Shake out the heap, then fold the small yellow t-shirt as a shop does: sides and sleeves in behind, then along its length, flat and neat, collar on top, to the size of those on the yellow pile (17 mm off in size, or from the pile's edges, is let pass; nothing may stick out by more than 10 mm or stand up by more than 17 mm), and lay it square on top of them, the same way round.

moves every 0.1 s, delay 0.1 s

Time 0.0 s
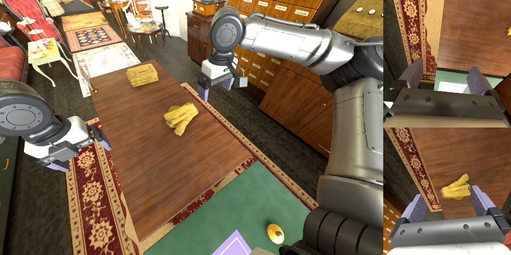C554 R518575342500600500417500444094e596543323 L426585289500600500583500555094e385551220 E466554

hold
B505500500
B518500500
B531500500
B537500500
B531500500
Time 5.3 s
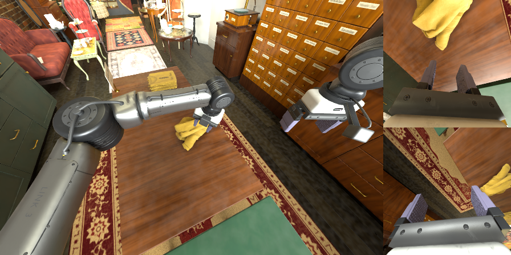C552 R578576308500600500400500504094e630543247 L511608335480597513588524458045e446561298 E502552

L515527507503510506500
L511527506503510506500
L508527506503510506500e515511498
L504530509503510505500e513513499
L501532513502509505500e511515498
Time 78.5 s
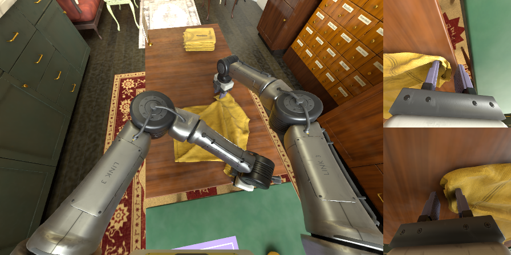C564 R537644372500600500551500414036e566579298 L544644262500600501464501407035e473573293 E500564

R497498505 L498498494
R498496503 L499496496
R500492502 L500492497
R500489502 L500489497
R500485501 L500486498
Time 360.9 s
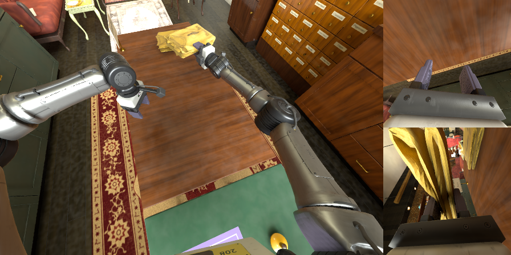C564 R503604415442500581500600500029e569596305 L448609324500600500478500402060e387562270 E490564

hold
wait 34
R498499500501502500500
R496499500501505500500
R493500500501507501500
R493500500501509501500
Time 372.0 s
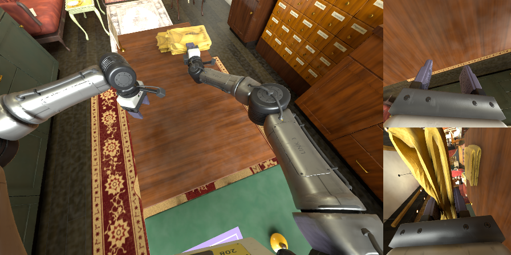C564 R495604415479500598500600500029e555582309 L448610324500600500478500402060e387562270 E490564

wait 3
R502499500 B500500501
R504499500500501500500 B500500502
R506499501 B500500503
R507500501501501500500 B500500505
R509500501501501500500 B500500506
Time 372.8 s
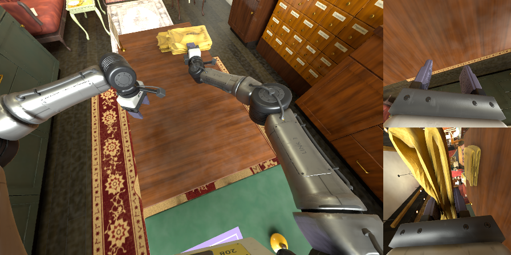C564 R497604415480500598500600500029e556582309 L448610324500600500478500402060e386562270 E490564

R511500500501502500500 B500500507
R513499500 B500500508
R515499500500502500500 B500500510
R518499501500502500500 B500500511
R519499501501503500500 B500500512
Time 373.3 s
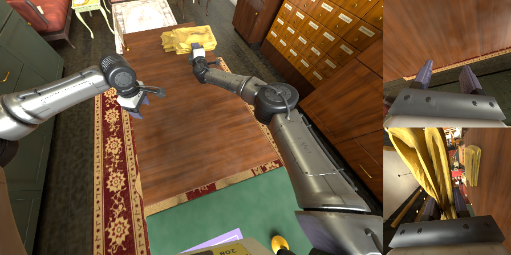C564 R503604415483500598500600500029e562582309 L448610324500600500478500402060e386562269 E490564

R521500500501503500500 B500500513
R522500499501503500500 B500500514
R524500499500503500500 B500500515
R525499499500503500500e519497499 B500500517
R527499499501503500500e520495498 B500500518
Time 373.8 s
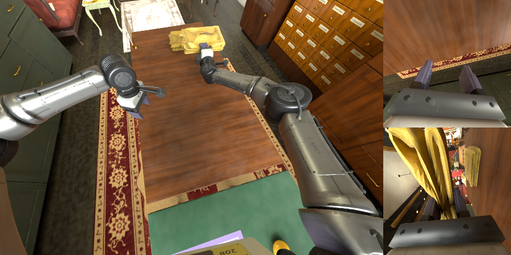C564 R515605415488500599500600500029e571581309 L448610324500600500478500402060e386562269 E490564

R529499499501504500500e520497498 B500500518
R530500498501504500500e521498497 B500500519
R531500497500504500500e522497496 B500500520
R532499497500504500500 B500500521
R534499496501505500500 B500500522
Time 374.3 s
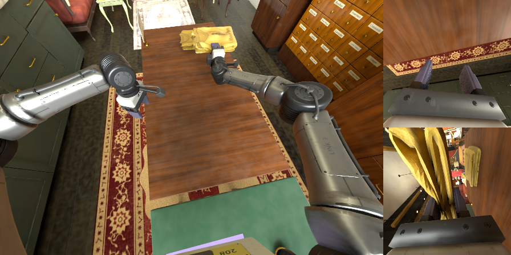C564 R530604413494500600500600500029e582579307 L448610324500600500478500402060e386562269 E490564

R535500495501505500500 B500500523
R535500494501505500500 B500500523
R536500494500505500500e524496492 B500500524
R537500494500505500500e524494491 B500500524
R538499493501505500500 B500500525
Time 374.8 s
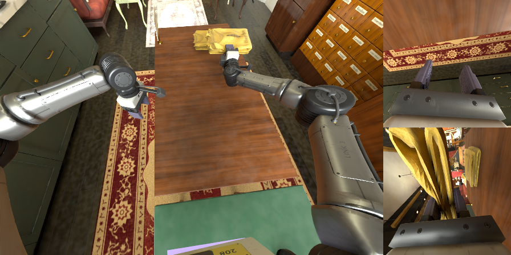C564 R548605411503500600500600500029e594578303 L448610324500600500478500402060e386562269 E490564

R539499491501505500500 B500500525
R539500490500505500500 B500500526
R539499490500505500500 B500500526
R539500489501505500500 B500500526
R539500488501506500500e523496487 B500500526
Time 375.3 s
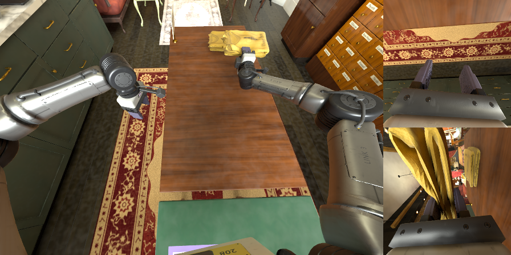C564 R568605406512500599500600500029e607578297 L448610324500600500478500402060e386562269 E490564

R539500487501506500500 B500500526
R539499487501505500500 B500500527
R539499486500505500500 B500500527
R538500485500505499500 B500500526
R537499484501506499500 B500500526
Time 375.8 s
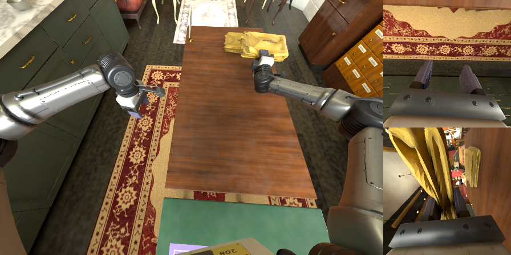C564 R588604398522500598500600500029e619576288 L448609324500600500478500402060e386562269 E490564

R537500484501506500500e519495483 B500500526
R536499484500505500500e519496482 B500500526
R536499483500505500500e520497480 B500500525
R535501482500505500500e519499480 B500500525
R534499482501505500500 B500500525
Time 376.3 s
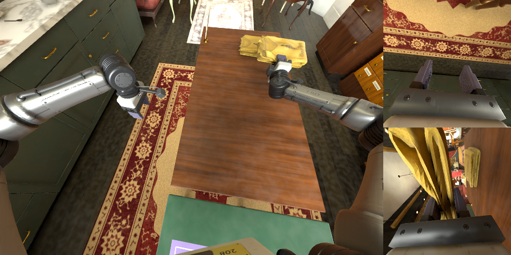C564 R606604389531500595500600500029e630575279 L448610324500600500478500402060e386562269 E490564

R533499482501505499500 B500500525
R531500482501505499500 B500500524
R530500482500505500500 B500500523
R530500482500505500500 B500500522
R528499482501504500500 B500500521
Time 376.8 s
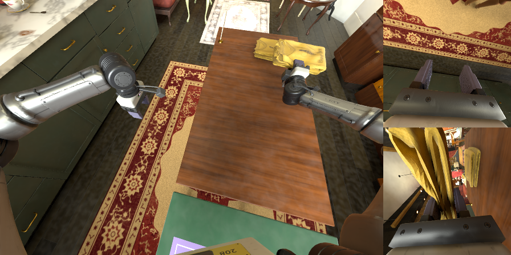C564 R623604380539500592500600500029e637575269 L448610324500600500478500402060e386562269 E490564

R527499482501504500500 B500500520
R525499483501504500500 B500500520
R524500483500504499500 B500500519
R522500484500504499500 B500500518
R521500484500504500500 B500500517
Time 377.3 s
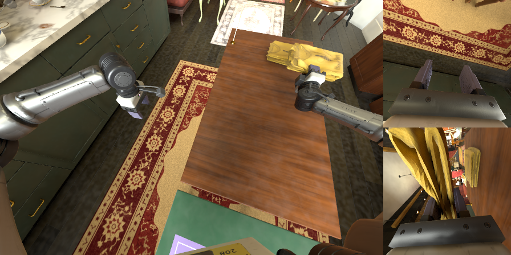C564 R636604371545500589500600500029e643574259 L448610324500600500478500402060e386562269 E490564

R520499485501503500500 B500500516
R519499486501503500500 B500500515
R517500487501503499500 B500500514
R515500488500503499500 B500500513
R513499489500502500500 B500500512
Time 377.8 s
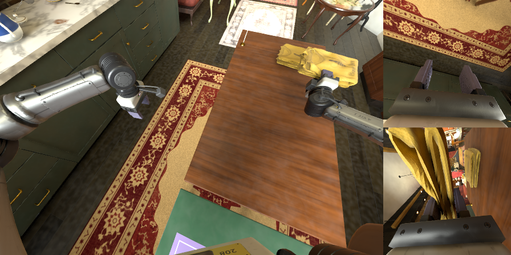C564 R645604363551499586501600500029e646574252 L448610324500600500478500402060e386562269 E490564

R512499490500502500500 B500500510
R511499491501502500500 B500500509
R509500492 B500500508
R508499493501501500500 B500500507
R506500495500501499500 B500500505
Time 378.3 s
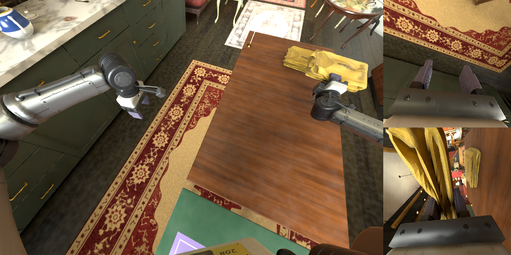C564 R651604358553500585500600501029e648573247 L448610324500600500478500402060e386562270 E490564

R505499496500501499500 B500500504
hold
R502500499 B500500502
R501500499
hold
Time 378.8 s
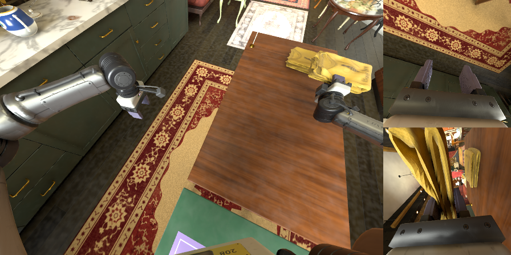C564 R653604357554500584500600500029e649573245 L448610324500600500478500402060e386562270 E490564

hold
hold
R500500500500500500500
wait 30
R501500507
R503500514
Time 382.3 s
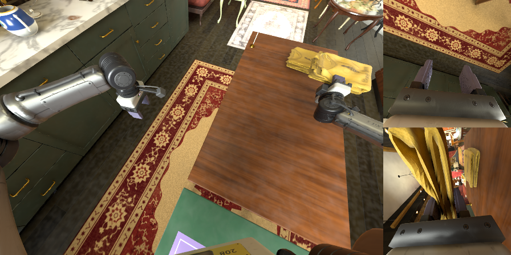C564 R653604357554500584500600500029e649573246 L448610324500600500478500402060e387562270 E490564

R504500524
R506500530
R506501533500499500500
R506501533
R506501533
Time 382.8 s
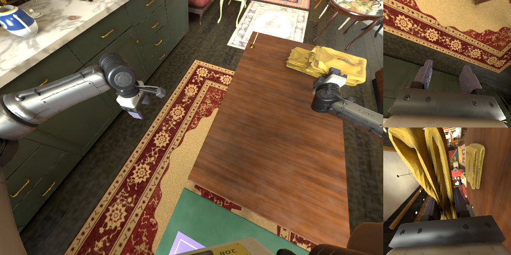C564 R656605372553501585500600499029e644575258 L448610324500600500478500402060e387562270 E490564

R506500532
R505500526
R504500518
R502501509
R501500503
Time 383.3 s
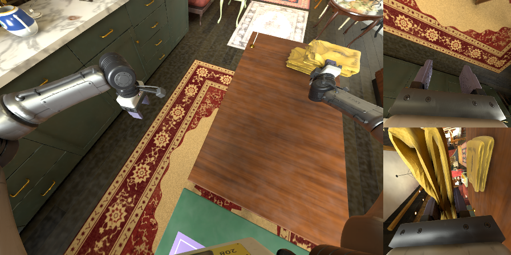C564 R658606384553501585500600499029e638577268 L448610324500600500478500402060e387562270 E490564

hold
hold
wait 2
R502499498 B500500501
R504500496 B500500503
R507500495 B500500505
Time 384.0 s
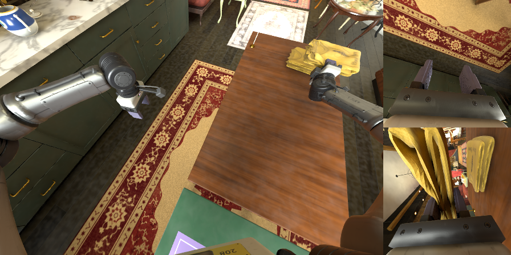C564 R659606383553501585500600499029e638577267 L448610324500600500478500402060e387562270 E490564

R508500494501501500500 B500500506
R511499491501502500500 B500500508
R513499489500502500500e505494494 B500500510
R515499487500502500500e506494492 B500500511
R516499486501503500500e507499488 B500500512
